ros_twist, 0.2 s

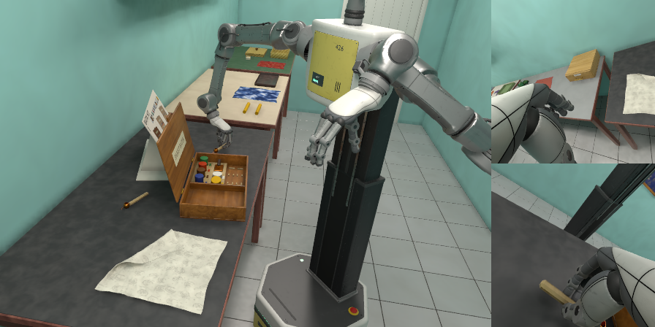R 227 -566 46, 6 -2 -100, -51 86 -5, 9, tips 16 37 134, 25 62 135, 7 62 135, -11 46 61. L 504 448 514, 0 0 -100, -100 0 0, 104, tips 9 10 133, 25 -112 135, 7 -113 135, -11 -113 131. Base. Camera 1078 996 868, -48 -75 -46, -86 51 6

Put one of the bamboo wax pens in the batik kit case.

right_twist: {linear: {x: 0.003, y: -0.002, z: 0.023}, angular: {x: 0.00, y: 0.00, z: 0.00}}
right_gripper: {position: 0.000}
right_thumb: {thumb_x: 0.000, thumb_y: 0.000, thumb_z: 0.000}
right_index: {index_x: 0.000, index_y: 0.000, index_z: 0.000}
right_middle: {middle_x: 0.000, middle_y: 0.000, middle_z: 0.000}
right_ring: {ring_x: 0.000, ring_y: 0.000, ring_z: 0.000}
left_twist: {linear: {x: -0.001, y: -0.003, z: 0.025}, angular: {x: 0.00, y: 0.00, z: 0.00}}
left_gripper: {position: 0.104}
left_thumb: {thumb_x: 0.000, thumb_y: 0.000, thumb_z: 0.000}
left_index: {index_x: 0.000, index_y: 0.000, index_z: 0.000}
left_middle: {middle_x: 0.000, middle_y: 0.000, middle_z: 0.000}
left_ring: {ring_x: 0.000, ring_y: 0.000, ring_z: 0.000}
cmd_vel: {linear: {x: 0.000, y: 0.000}, angular: {z: 0.00}}
